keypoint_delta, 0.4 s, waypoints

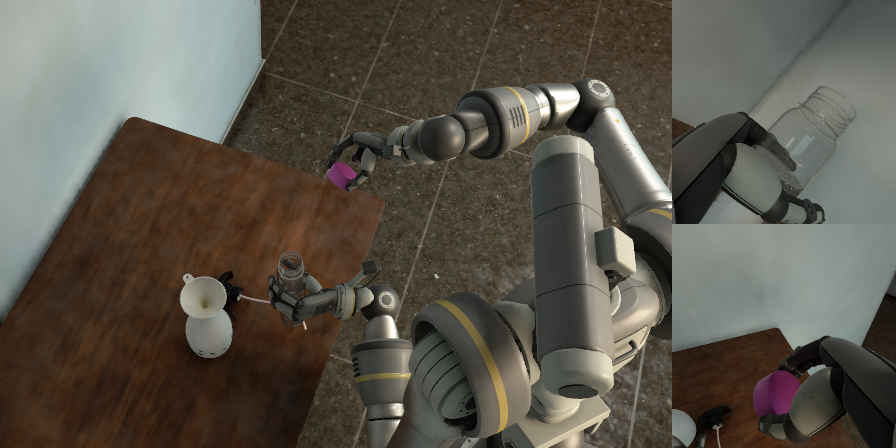R 91 1149 761, -51 78 -37, -49 9 87, 41, tips 13 13 104, 20 66 105, 5 67 106, -9 36 47, -18 36 43. L -19 1289 626, -84 -6 55, 51 29 81, 32, tips 19 2 104, 16 -45 104, 4 -41 94, -9 -36 93, -19 -38 89. Camera 2242, 6 86 50, 100 -7 0

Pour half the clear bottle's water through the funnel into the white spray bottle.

R500500500493501513508499487t504538486i498481495m500481494r500500500l500500500 L489488432469520456493520479t491496500i501512495m501509492r502511489l503505497
